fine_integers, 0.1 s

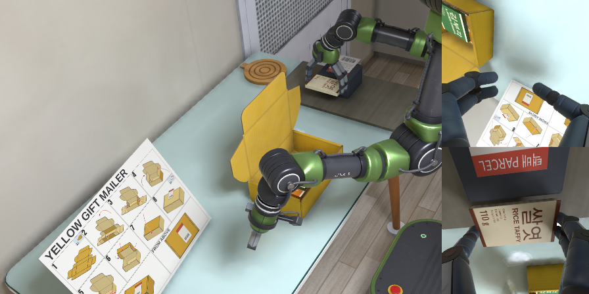R 539 -129 93, 1 7 -100, -100 2 0, 114, tips 0 -64 147, 12 67 147, -12 67 147. L 384 522 147, 44 -34 -83, -15 89 -44, 47, tips 0 33 129, 12 -32 131, -12 -32 131. Base. Camera -139 1175 1114, 51 -56 -65, -81 -57 -14
53889,-12890,9294,-21594,22110,669,11411,0,-6446,14710,1152,6678,14716,-1151,6671,14723,38443,52179,14689,-3466,26470,-5690,4747,0,3285,12940,1152,-3175,13083,-1152,-3170,13098,0,0,0

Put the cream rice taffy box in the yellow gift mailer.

53888,-12877,12497,-21617,22127,682,9916,0,-3384,14955,1151,3991,15065,-1151,3772,15017,38483,52180,14655,-3464,26473,-5676,4810,0,3325,12943,1151,-3192,13085,-1151,-3155,13100,-4,-7,0
